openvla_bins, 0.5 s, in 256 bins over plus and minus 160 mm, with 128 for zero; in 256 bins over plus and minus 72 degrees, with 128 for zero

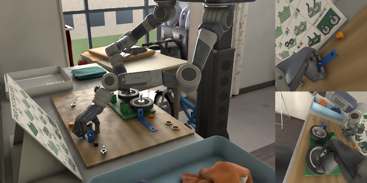R -44 5 1336, 26 89 37, 11 36 -93, 17, tips 16 24 107, 17 68 109, 6 45 66, -10 42 59, -22 41 53. L -197 182 1040, 8 98 18, 89 -15 43, 12, tips 16 -27 105, 18 -64 106, 6 -44 71, -10 -40 63, -21 -39 57. Base. Camera 555, -3 -93 -37

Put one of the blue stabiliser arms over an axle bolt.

126 115 122 128 129 129 52 128 128 128 128 129 128 128 128 132 128 127 131 128 128 130 128 128 128 128 128 128 0 128 126 128 128 130 128 128 128 124 128 128 125 128 128 126 128 128 128
